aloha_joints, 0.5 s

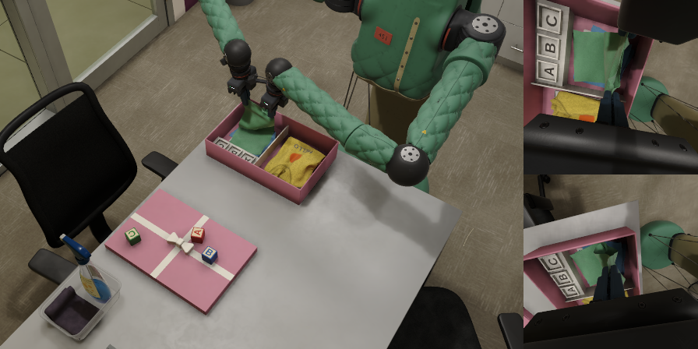R joints 90 81 -96 136 -89 81 144, 507 -366 898, -4 12 -99, -100 -1 4, 2. L joints 84 6 -90 112 83 -84 17, 505 -260 896, -3 -13 -99, -100 -1 3, 2. Torso joints 606. Base. Camera 1670 473 2324, -51 -34 -79, -56 83 1
[1.459, 0.103, -1.570, 1.962, 1.447, -1.470, 0.299, 0.02, 1.566, 1.415, -1.677, 2.370, -1.557, 1.421, 2.507, 0.02, 0.606, 0.000, 0.000, 0.000]

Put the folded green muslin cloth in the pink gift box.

[1.419, 0.116, -1.582, 1.901, 1.466, -1.453, 0.239, 0.00, 1.545, 1.357, -1.716, 2.294, -1.554, 1.405, 2.468, 0.02, 0.609, 0.000, 0.000, 0.000]
